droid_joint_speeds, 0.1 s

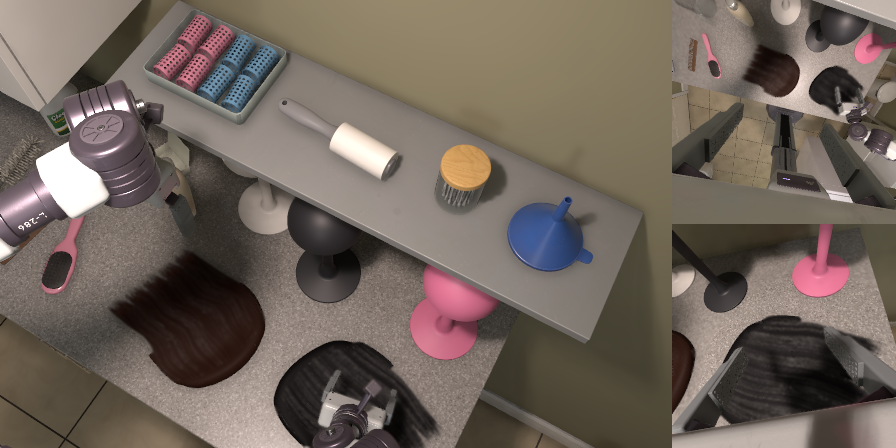R joints 80 49 -120 124 -23 -57 123, 513 -189 129, 65 13 -74, 18 -98 -1, 104. L joints 154 3 -145 71 -85 73 127, 491 153 603, 0 0 -100, 0 -100 0, 104. Torso joints 930. Camera 242 -297 1473, 37 22 -90, 50 -87 -1

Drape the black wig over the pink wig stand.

[-0.31, -0.39, 0.17, -0.18, -0.20, -0.54, 0.48, 0.00, -0.03, 0.05, 0.07, 0.02, -0.01, -0.07, 0.04, 0.00, 0.010]
